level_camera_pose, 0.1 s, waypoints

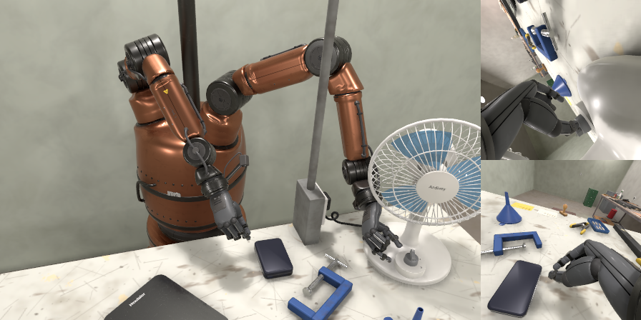R 18 650 700, 56 83 -3, -4 -1 -100, 0, tips 13 31 105, 13 48 106, 5 37 62, -8 34 56. L 363 695 692, 69 48 -55, 66 -8 75, 27, tips 13 -12 105, 13 -67 105, 5 -37 62, -8 -34 56. Camera 754, 0 54 84, 100 -1 0
R505662425556583497496499400000t500500500i500500500m500500500r500500500 L591674423569548445566492575027t500500500i500500500m500500500r500500500

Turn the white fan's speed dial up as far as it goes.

Rm501500500r500499500 L594675423576548457553491584027
